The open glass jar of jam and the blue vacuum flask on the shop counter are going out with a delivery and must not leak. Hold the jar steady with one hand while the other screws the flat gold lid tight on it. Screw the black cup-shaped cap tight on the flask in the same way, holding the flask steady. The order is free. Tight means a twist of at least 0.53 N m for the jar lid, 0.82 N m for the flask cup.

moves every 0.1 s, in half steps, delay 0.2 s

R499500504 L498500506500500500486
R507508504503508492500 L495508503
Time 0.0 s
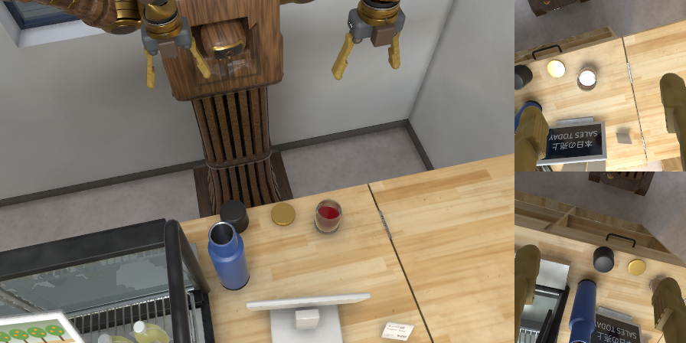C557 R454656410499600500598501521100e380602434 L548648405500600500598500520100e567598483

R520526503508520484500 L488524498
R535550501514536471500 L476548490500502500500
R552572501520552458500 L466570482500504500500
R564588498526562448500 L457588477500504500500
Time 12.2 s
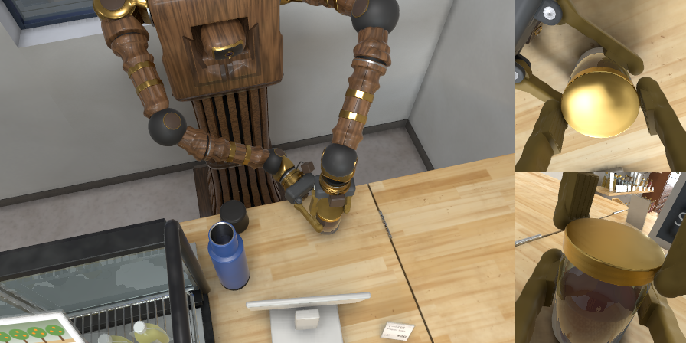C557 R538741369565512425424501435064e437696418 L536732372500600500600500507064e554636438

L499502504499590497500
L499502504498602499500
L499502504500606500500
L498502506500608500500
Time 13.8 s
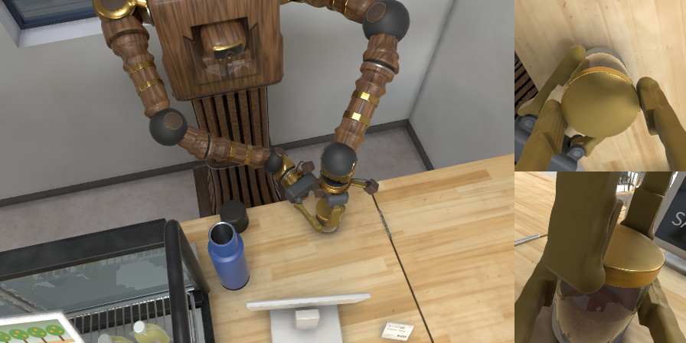C557 R538741369563511423423501436064e437697418 L536733372500600500511500401064e561642439

hold
L497502508498510499500
L497502508498510499500
L497502508498510499500
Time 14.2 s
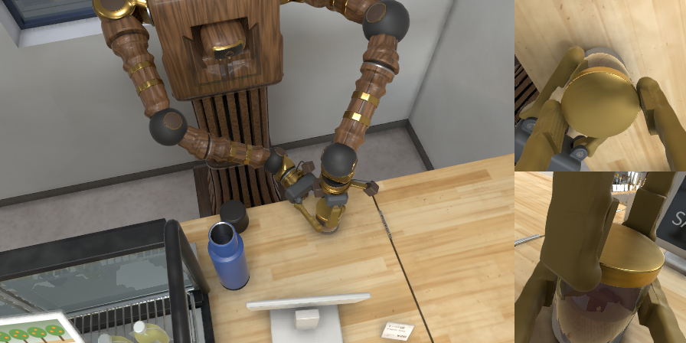C557 R538741369563511423423501436064e437696418 L536733372500600500508500400064e561642439

L498502506500510500500
L498502506500510500500
hold
L497502508499512497500
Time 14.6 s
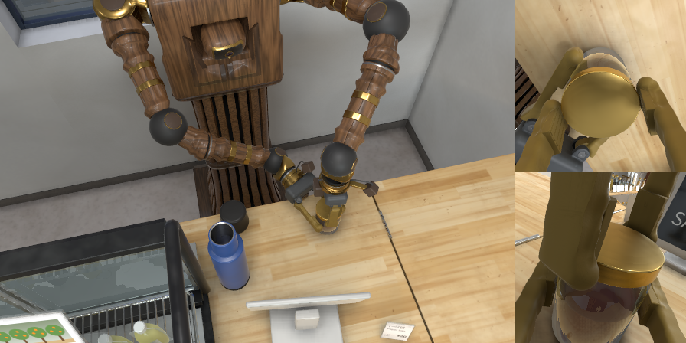C557 R538741369563511423423501436064e437696418 L536733372500600500505500400064e561642439

R499496504500500500500 L500498506500500500500
hold
R499496504
hold
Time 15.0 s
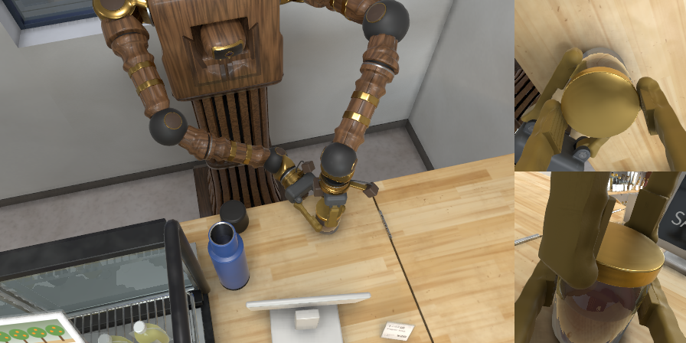C557 R538742369563512423423501437064e437696418 L536733372500600500504500400064e561642439

hold
R497496503500500500536 L498498506500500500523
hold
hold
L501498504
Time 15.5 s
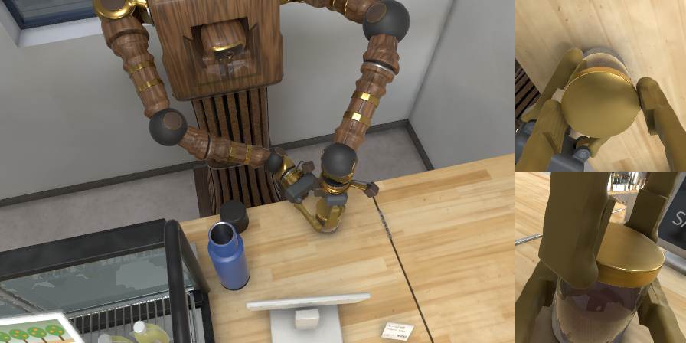C557 R538741370563512424423501436070e437696418 L536733372500600500504500400071e561642439

hold
hold
L501496504
R491494514 L499478504498494499500
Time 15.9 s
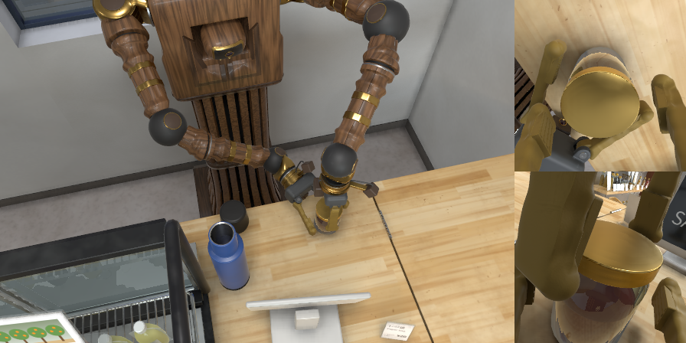C557 R538741369563512423423501436100e437696418 L536733372499600500504500400087e561642439

R479490525 L497454503498484499505
R463482542 L489428501498460499500
R445474557497496501500 L480410496500432500506
R433464568491482509500 L472410490500408500500e451482482
R425458572482462523500 L465418486499394502500e448490478
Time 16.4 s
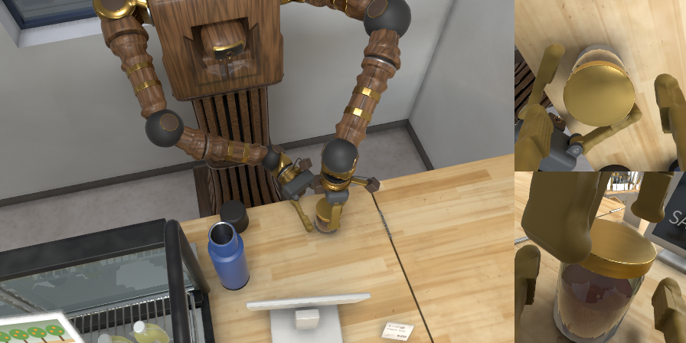C557 R534740373563512424423501436100e432695415 L535726372499600500517500401094e560637440

R425456566472446533500 L459436484499388510500
R429456554467436542500 L455450483496388520503
R437460544464434545500 L454464480492388529500
R442464533463432549500 L454472480492390537500
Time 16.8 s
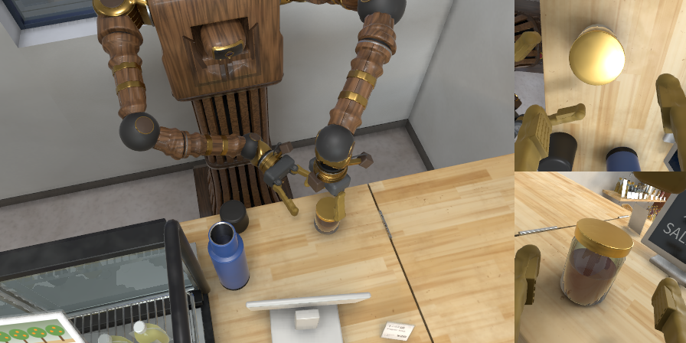C557 R523734383576514436438485423100e416684407 L529714369497600499567501426097e556630441

R447468527460432550500 L453478478494392544500
R449470521460434550500 L451482477497396552503
R451472520459434552500e454404499 L451486477502398558500e518540491
R453472520461434552500e450424504 L451490477504402563500
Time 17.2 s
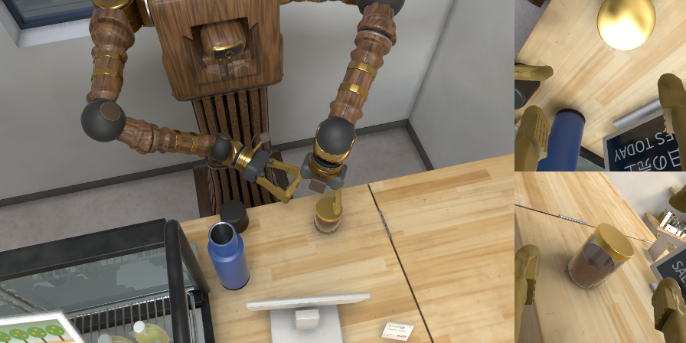C557 R514728388590524463476456413100e406663403 L522709365481597488596516477099e557627443

R456474517461434554500e449454506 L450494479509404566500
R456478513460434556500 L451496477514408572500
R451480501459438558500 L449498477519414576500
R446482490459440560500 L451502477523418582500
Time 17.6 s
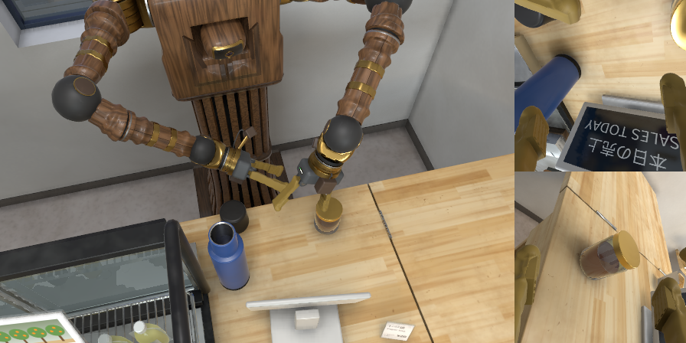C557 R507725390589544488521438424100e400648404 L514708360459587474583548529100e562630444

R443482487461442561500 L451504477526424585500
R442486485463442561500 L451504477532430589500
R442488483466442563500 L453506478535436590500
R443490481468442563500 L455506477538442593500
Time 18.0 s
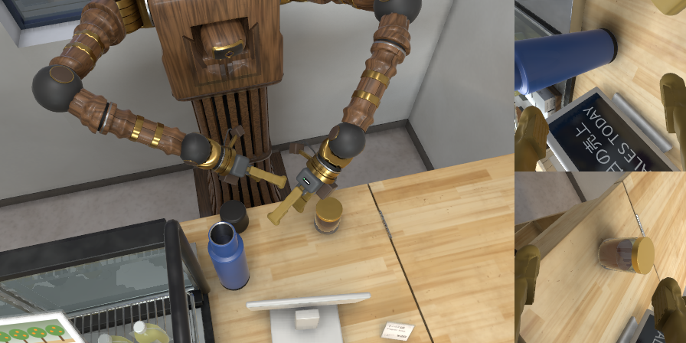C557 R498722388572570502562438452100e393647405 L505709356439568461535568565100e568640444

R438492477471444566500 L456510479542450596500
R434494471473444569500 L456512479545456599500
R430500468477450568500 L458514480547464600500
R430504464481456563500 L462514481545472597500
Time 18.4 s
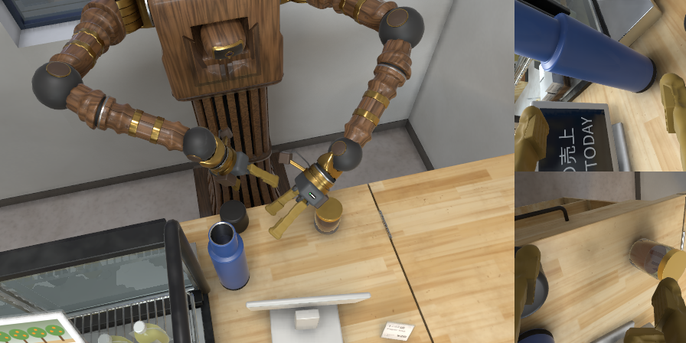C557 R489721384542591506590459485100e398642405 L498710352424543451479554581100e573659444

R437508466486464554500 L469512485539480585500
R446510471489474540500 L475510492532488570500
R461510483493484527500 L484506497520492547500
hold
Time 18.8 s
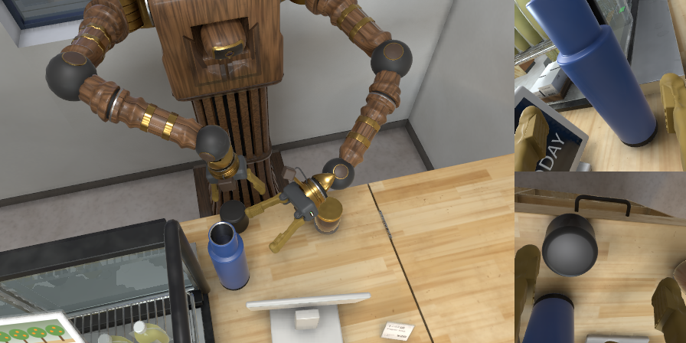C557 R478722377509600502599490511100e407639406 L492712348417515446448514584100e570679445

R490502499497496508500
hold
hold
hold
